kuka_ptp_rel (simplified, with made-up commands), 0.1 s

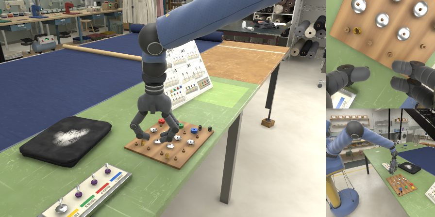R joints -29 124 5 97 -57 25 -80, 657 -709 932, 0 1 -100, -97 -26 0, 33, tips 0 -28 159, 15 27 160, -15 28 160. Torso joints 616. Base. Camera 358 16 1422, 31 -85 -43, -94 -35 0

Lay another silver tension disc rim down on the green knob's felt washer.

PTP_REL {A1 0.92, A2 -1.08, A3 -1.77, A4 -1.09, A5 0.32, A6 -0.13, A7 -3.08}
